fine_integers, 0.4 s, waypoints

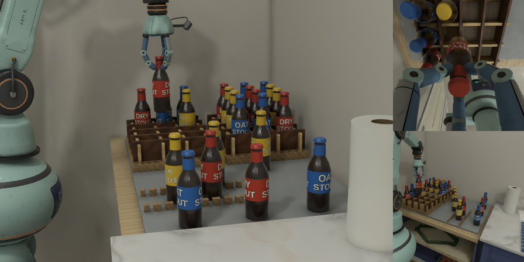R 418 158 288, 0 -1 -100, -51 -86 0, 19, tips 0 -17 146, 16 9 146, -15 10 146. Base. Camera 225 -1505 511, 17 95 -25, 98 -18 -3
41796,15840,28773,30239,-8324,93,1910,0,-1688,14583,1551,900,14584,-1505,958,14567,0,0,0

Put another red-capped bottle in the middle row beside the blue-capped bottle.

43240,18430,25446,30312,-8349,99,2532,0,1314,12657,-2066,-1261,11444,2050,-1190,11528,-1,-21,0
